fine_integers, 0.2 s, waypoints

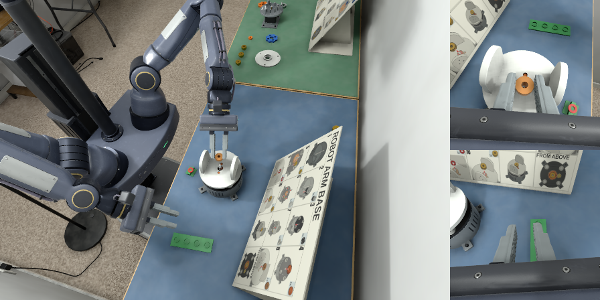R 446 -218 137, 74 27 -62, 34 -94 0, 22. L 463 16 130, 28 -71 -64, -93 -36 0, 24. Base. Camera 728 -330 813, -31 45 -84, 89 45 -9
44567,-21794,13737,-26507,-4680,-12898,2172,46336,1646,13013,20514,-13967,9505,2425,0,0,0

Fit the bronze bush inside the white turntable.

44540,-21819,13733,-26494,-4699,-12915,2172,47036,82,12921,20445,-14055,9579,0,0,-6,-1
